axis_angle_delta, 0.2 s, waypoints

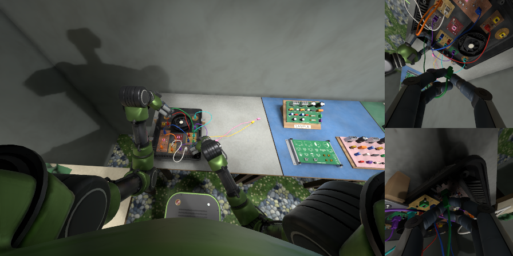R 419 28 56, 14 55 -82, -88 45 16, 0, tips 0 -12 147, 12 8 141, -12 -4 137. L 517 141 267, 16 -54 -83, 85 51 -16, 0, tips 0 9 146, 12 -11 145, -12 1 139. Base. Camera 100 5 802, 52 3 -85, 6 -100 0

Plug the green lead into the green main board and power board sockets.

right position: -0.1 0.0 -1.6; rotation: -0.33 0.10 -0.94 4.8; thumb: 0.0 2.0 -0.9; index: 0.0 -2.3 -1.2; middle: 0.0 -0.1 -0.1
left position: 0.0 0.0 0.0; thumb: 0.0 -2.0 -0.9; index: 0.0 2.5 -1.4; middle: 0.0 0.4 -0.3
base: 0.0 -0.1 0.0
